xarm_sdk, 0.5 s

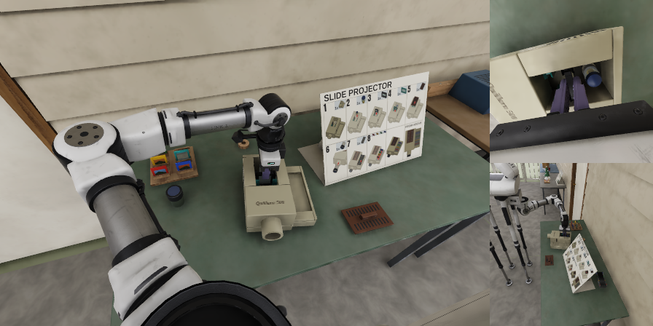R 644 -216 90, 0 1 -100, 97 -25 0, 9. Base. Camera 245 -24 620, 64 -20 -74, -30 -95 0
arm.set_servo_cartesian([644.1, -216.3, 89.7, -179.9, -0.7, 75.4])
arm.set_gripper_position(68)
base.move(0.0, 0.0, 0.0)

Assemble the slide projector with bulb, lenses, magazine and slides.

arm.set_servo_cartesian([643.1, -216.0, 88.7, -179.9, -0.7, 75.4])
arm.set_gripper_position(184)
base.move(-0.2, -0.1, 0.0)
